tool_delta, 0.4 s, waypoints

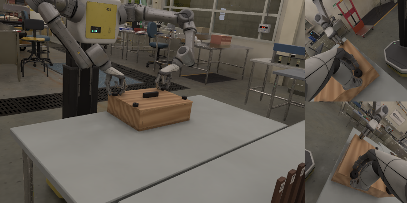R -154 404 1391, 2 100 2, 87 -2 50, 35, tips 14 25 134, 26 76 135, 7 77 135, -11 44 66. L 101 404 1596, -3 100 -1, 86 3 50, 37, tips 14 -24 134, 25 -77 136, 6 -77 135, -11 -45 66. Base. Camera 529, 3 30 95, 99 -10 0

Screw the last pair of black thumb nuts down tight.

R500500500500500500499t500500500i499499500m500498500r500499504 L500500500500500500497t500498501i501502500m501501501r500501505 B500500500
